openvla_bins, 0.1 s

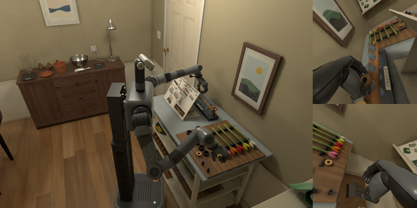R 372 334 1244, -2 83 56, 100 3 -1, 25, tips 17 26 123, 25 67 125, 6 68 125, -13 40 67. L 439 -123 2004, -3 85 53, -75 -37 55, 29, tips 16 -24 123, 26 -70 125, 6 -70 125, -14 -43 56. Base. Camera 1186, 0 -83 -56

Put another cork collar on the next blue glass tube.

128 128 128 128 128 128 67 128 128 128 128 128 128 128 128 128 128 128 128 128 128 129 128 128 128 39 128 128 128 128 128 128 128 128 128 128 128 128 128 128 128
